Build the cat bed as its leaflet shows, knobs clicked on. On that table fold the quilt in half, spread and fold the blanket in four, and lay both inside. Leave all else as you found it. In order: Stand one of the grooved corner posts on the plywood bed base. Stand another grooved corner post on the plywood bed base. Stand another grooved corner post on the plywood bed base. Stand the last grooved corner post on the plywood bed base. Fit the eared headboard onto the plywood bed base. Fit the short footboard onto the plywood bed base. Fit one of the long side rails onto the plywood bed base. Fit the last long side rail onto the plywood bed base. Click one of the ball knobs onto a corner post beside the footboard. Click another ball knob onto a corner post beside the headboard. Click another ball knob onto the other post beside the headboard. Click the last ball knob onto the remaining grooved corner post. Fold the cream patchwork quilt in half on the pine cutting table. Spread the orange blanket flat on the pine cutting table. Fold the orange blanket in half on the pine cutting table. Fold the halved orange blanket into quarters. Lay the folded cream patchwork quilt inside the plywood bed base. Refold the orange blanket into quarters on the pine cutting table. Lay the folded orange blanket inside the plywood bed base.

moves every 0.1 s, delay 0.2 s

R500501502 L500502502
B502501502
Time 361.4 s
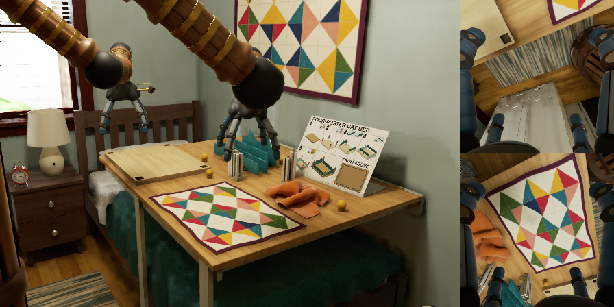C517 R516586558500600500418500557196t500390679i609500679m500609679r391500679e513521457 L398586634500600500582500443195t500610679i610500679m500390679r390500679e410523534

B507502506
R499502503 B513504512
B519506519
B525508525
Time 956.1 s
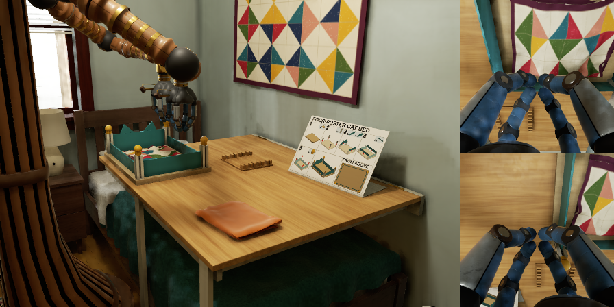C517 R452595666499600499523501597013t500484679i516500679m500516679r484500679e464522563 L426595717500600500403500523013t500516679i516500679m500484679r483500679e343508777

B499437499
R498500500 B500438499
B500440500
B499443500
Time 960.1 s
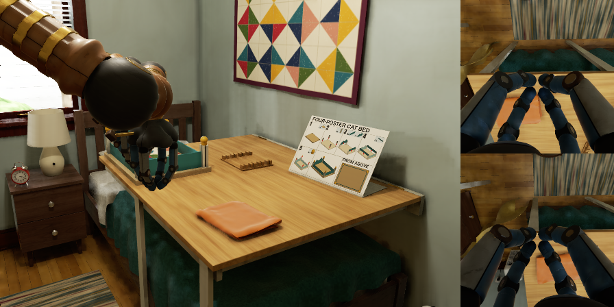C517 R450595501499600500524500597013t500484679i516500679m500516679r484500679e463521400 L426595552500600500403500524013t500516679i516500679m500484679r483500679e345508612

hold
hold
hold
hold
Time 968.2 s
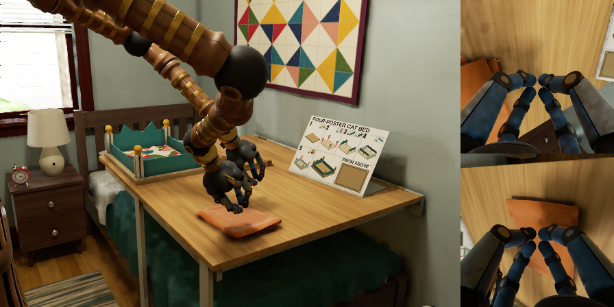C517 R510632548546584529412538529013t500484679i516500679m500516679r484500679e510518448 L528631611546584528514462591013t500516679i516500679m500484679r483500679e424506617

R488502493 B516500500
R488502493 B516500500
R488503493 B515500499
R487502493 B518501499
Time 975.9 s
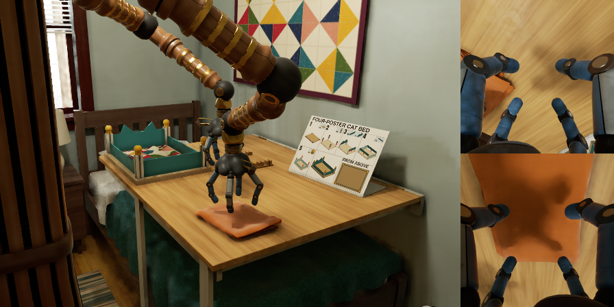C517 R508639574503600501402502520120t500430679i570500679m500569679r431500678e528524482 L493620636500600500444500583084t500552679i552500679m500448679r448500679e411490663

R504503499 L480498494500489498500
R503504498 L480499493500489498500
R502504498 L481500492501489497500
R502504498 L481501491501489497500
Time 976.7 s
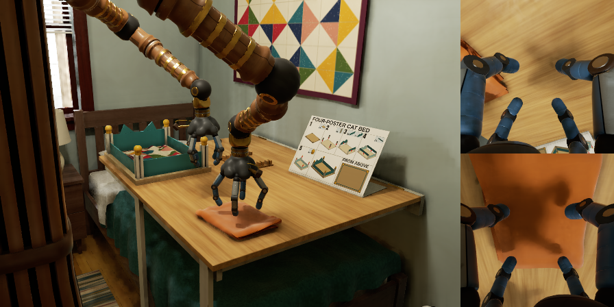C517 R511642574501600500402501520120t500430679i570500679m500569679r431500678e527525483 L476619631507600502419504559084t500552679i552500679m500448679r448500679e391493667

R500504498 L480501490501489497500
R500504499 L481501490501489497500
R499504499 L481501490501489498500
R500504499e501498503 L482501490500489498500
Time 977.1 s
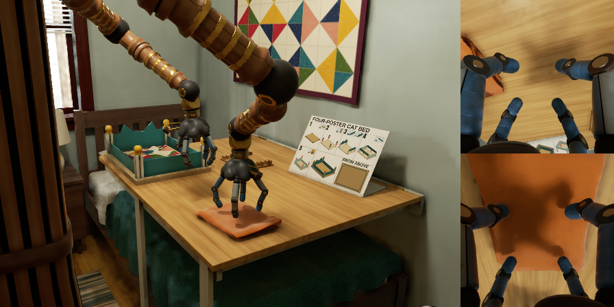C517 R511644574501600500402501520120t500430679i570500679m500569679r431500678e526526483 L468619628512599505410508544084t500552679i552500679m500448679r448500679e380497666

R500504499e501498503 L484501490500490497500
R500504499e500499502 L486500492501491498500
R500503498 L489500493501494499500
L492501495501496499500
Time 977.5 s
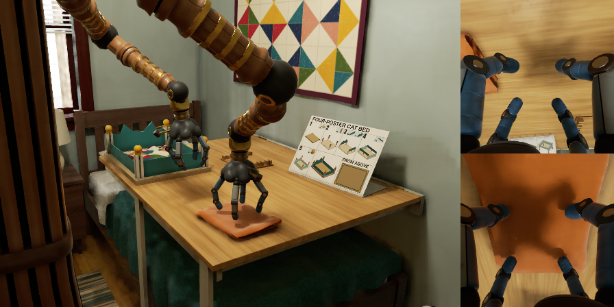C517 R511646574501600500402501519120t500430679i570500679m500569679r431500678e526526484 L460619624514599508405512529084t500552679i552500679m500448679r448500679e370503665

R500501499 L496501497
R500501499
hold
hold
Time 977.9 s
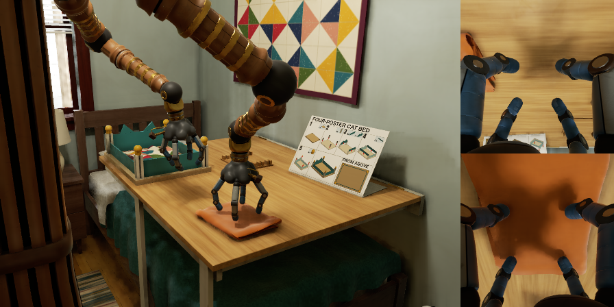C517 R511646574501600500402501520120t500430679i570500679m500569679r431500678e526526484 L458619623515598509404513524084t500552679i552500679m500448679r448500679e367504664

hold
hold
R500500498
L500500498
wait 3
R500503499
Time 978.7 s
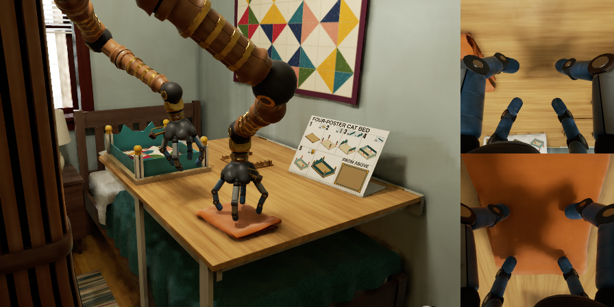C517 R511646574501600500402501520120t500430679i570500679m500569679r431500678e526526484 L458619623515598509404512524084t500552679i552500679m500448679r448500679e367504664

R500506499
R499508499
R499508499
R500508499
R500507498
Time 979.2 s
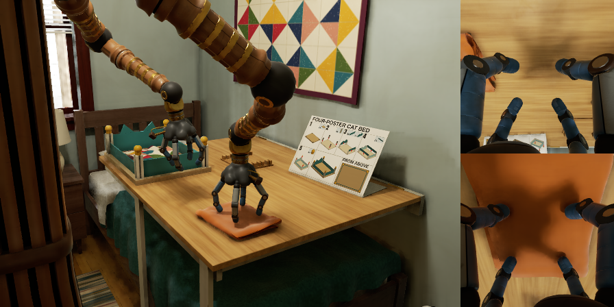C517 R511649574501600500402501520120t500430679i570500679m500569679r431500678e525527485 L458619623515598509404512524084t500552679i552500679m500448679r448500679e367504664

R499504498
hold
hold
R500503499
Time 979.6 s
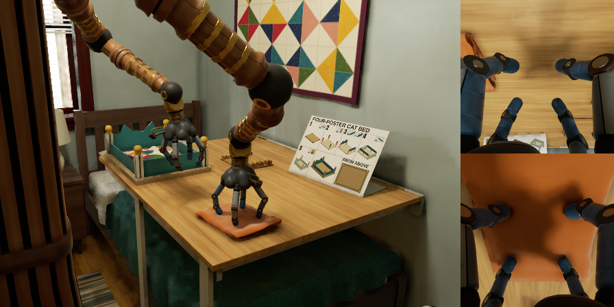C517 R511651574501600500402501520120t500430679i569500679m500570679r431500678e524528485 L458619623515598509404512524084t500552679i552500679m500448679r448500679e367504664

hold
hold
R500502498r499501501
Rt500500501
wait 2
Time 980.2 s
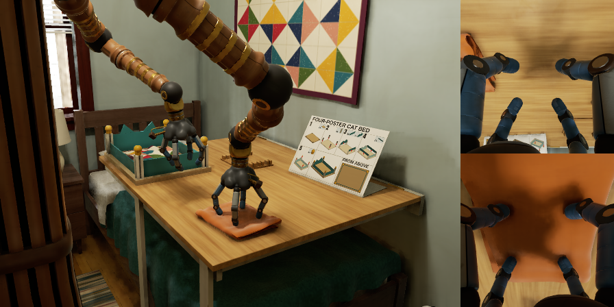C517 R511651574501600500402501520120t500430679i569500679m500569679r431500679e524528485 L458619623515598509404512524084t500552679i552500679m500448679r448500679e367504664

R499503499r498500500
R499504499i501500500
Rm501501500
R500503498
Rt500500499
Ri501500501m500501501
hold
R500504499m500501501
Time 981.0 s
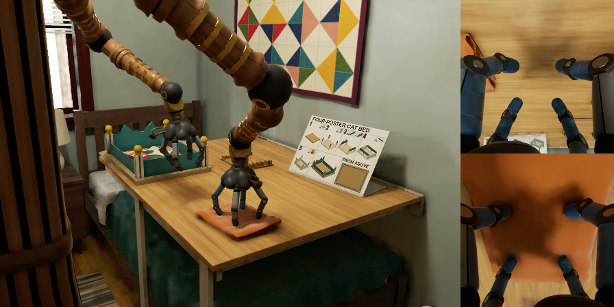C517 R511651574501600500402501520120t500430679i570500679m500570679r431500679e524528485 L458619623515598509404512524084t500552679i552500679m500448679r448500679e367504664

R500505499
R499505498
R499504498500500500500
Ri502500500m500502500r497500500
Rt500499501
hold
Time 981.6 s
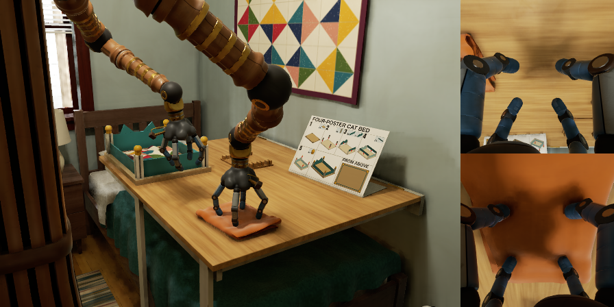C517 R511651574500600500402500520119t500430678i569500679m500569679r431500679e523529485 L458619623515598509404512524084t500552679i552500679m500448679r448500679e367504664

hold
R499505498500502500500
R498505498500505500500
R498505497500507500500m499502500
R497506496500509500500i502502500
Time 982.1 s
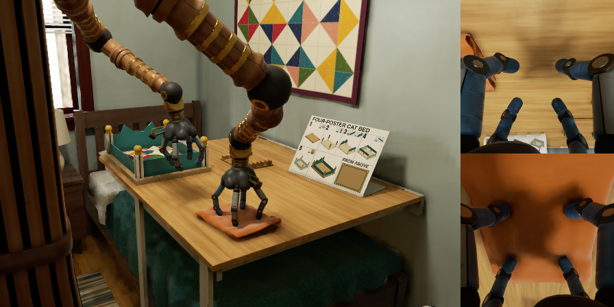C517 R511652574500600500403500523120t500430679i570499679m501569679r430501679e523529485 L458619623515598509404512524084t500552679i552500679m500448679r448500679e367504664

R496506496500512500500
R495506495500513500500r498499501
R495506495500513500500t500499500i502503501m498503500e496505496
R495506495500514500500m498503500e497504496
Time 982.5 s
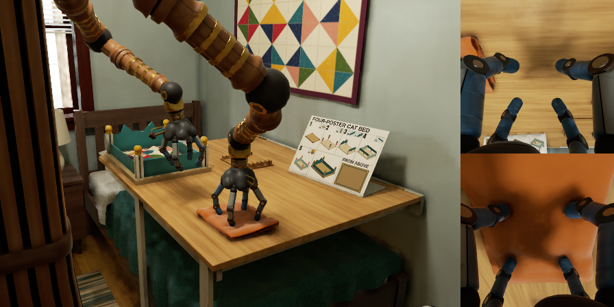C517 R510652573500600500407500537119t500430679i570499679m501569679r429501679e522531483 L458619623515598509404512524084t500552679i552500679m500448679r448500679e367504664

R494507494500514500500r499498501e496506496
R493506494500514500500i502503501m498503501
R493506494500514501500t500499500m498503501
R493507494500514501500i503504500r500498500
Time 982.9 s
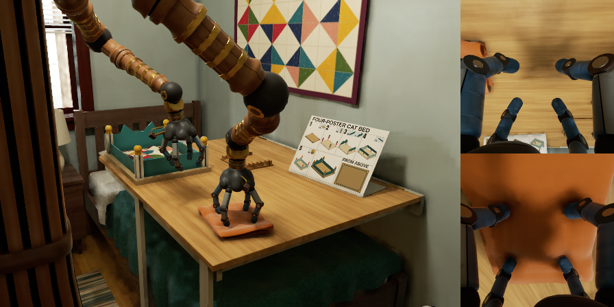C517 R508652572500600500415500552119t500431679i569499679m500569678r429501679e521532481 L458619623515598509404512524084t500552679i552500679m500448679r448500679e367504664

R493507494500513500500
R492506493500513500500r501498500
R491506493500514500500i504503500
R491507493500514500500
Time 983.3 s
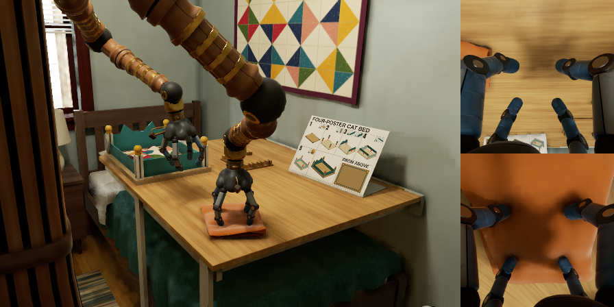C517 R506652570500600500428500569119t500431679i568500679m499570679r429500679e519536477 L458619623515598509404512524084t500552679i552500679m500448679r448500679e367504664

R491506493500514500500t500498500
R490506493500514500500i505503501r501498500
R490506493500513501500i505502501m500503500r502498500e494506496
R490506493499513501500r502499500e494506496
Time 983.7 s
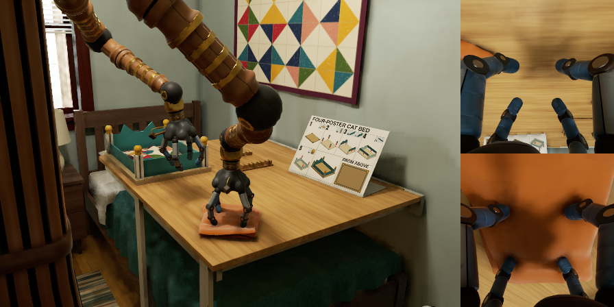C517 R503652569500600501443500582120t500430679i569501678m499570679r429500679e516540474 L458619623515598509404512524084t500552679i552500679m500448679r448500679e367504664

R490506492499513500500i505502501m501503500e493508494
R489506492500513500500e492509493
R489506492500514500500i505501501
R489506491500514500500m502502501
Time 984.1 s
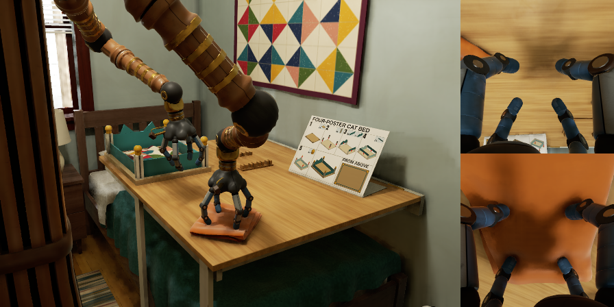C517 R499652567500600500459500591121t500430679i569501679m499570679r430500679e514543471 L458619623515598509404512524084t500552679i552500679m500448679r448500679e367504664

R489506491500513500500r502499500
R488506491499513500500
R489506492499513500500i505500501
R488506492500513500500m501500500
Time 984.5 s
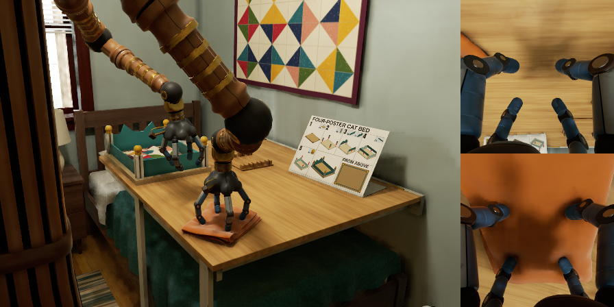C517 R495652564500600500478500598122t500430679i569501679m500572679r431500679e510547467 L458619623515598509404512524084t500552679i552500679m500448679r448500679e367504664

R488506491500513500500
R488506490500513500500i506500501m501499500r500498501
R487506491499513500500
R487506491499513500500m501499500e491508495
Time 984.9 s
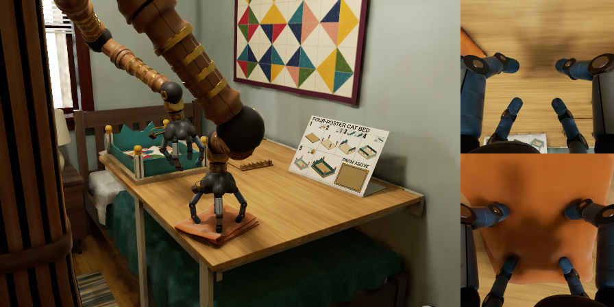C517 R491652562500600501497499600122t500430679i569501679m500571679r431500679e505551462 L458619623515598509404512524084t500552679i552500679m500448679r448500679e367504664

R487506491500513500500m500499500
R487506490500512500500m500498500
R486507489499510500500i505500500r499498500
R484506488499508500500i505499500
